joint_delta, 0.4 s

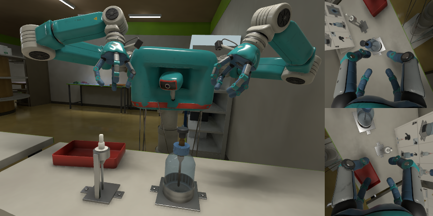R joints 71 69 -41 138 86 -98 157, 376 -226 288, 38 6 -92, 26 -96 4, 61, tips 0 -37 123, 37 0 123, 0 37 123, -37 0 123. L joints 73 48 -44 106 -80 85 -104, 437 88 292, 0 -50 -87, -100 -7 4, 52, tips 0 32 123, 32 0 123, 0 -32 123, -32 0 123. Torso joints 440. Base. Camera 863 -124 309, -98 9 -19, 8 100 5

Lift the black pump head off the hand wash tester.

R498502501500500501498501i500500500m500500500r500500500 L582410427396464545576501t500500499i500500500m500500500r500500500 B500500500
